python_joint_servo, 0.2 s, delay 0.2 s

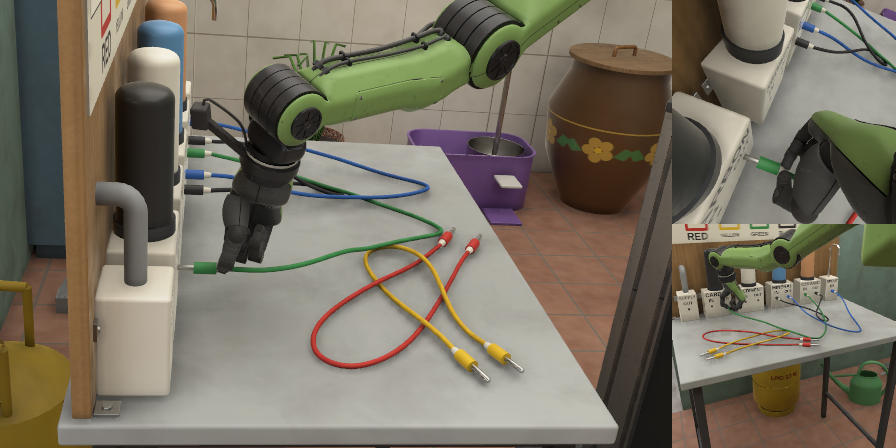R joints 49 23 36 -86 136, 608 -455 821, 48 5 -88, -76 -48 -44, 0, tips 17 36 106, 19 53 108, 7 45 63, -10 42 56. Torso joints 720. Base. Camera 1356 90 1317, -80 -43 -41, -51 85 9
arm.servo_j([0.849, 0.406, 0.620, -1.504, 2.379])
arm.gripper.move(0.000)
arm.move_thumb(0.017, 0.036, 0.106)
arm.move_index(0.019, 0.053, 0.108)
arm.move_middle(0.007, 0.045, 0.063)
arm.move_ring(-0.010, 0.042, 0.056)
torso.move(0.720)
base.move(0.000, 0.000, 0.000)

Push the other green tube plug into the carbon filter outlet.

arm.servo_j([0.785, 0.416, 0.710, -1.421, 2.478])
arm.move_thumb(0.020, 0.054, 0.096)
arm.move_index(0.023, 0.036, 0.096)
arm.move_ring(-0.010, 0.043, 0.056)
